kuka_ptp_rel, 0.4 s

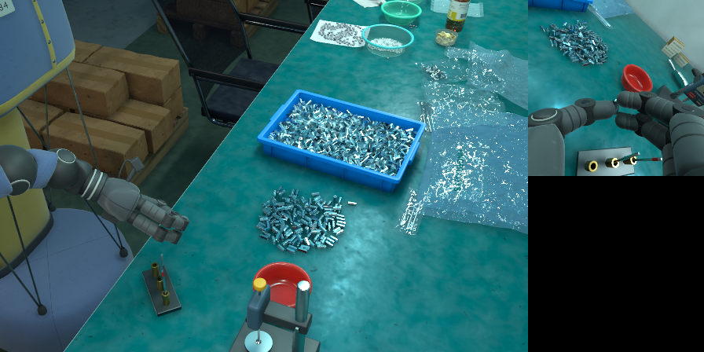R joints 88 76 -113 133 -10 -39 154, 720 -293 127, 79 28 -54, 54 -73 41, 0, tips 0 -13 159, 15 10 160, -15 10 160. Torso joints 619. Camera 1170 -1036 978, -27 72 -64, 93 37 2

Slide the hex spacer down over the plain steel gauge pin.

PTP_REL {A1 -11.01, A2 0.78, A3 -1.50, A4 1.83, A5 33.80, A6 -4.32, A7 -15.67}
GRIP(0.0)
SET_middle({middle_x 0.0, middle_y 1.0, middle_z 1.2})
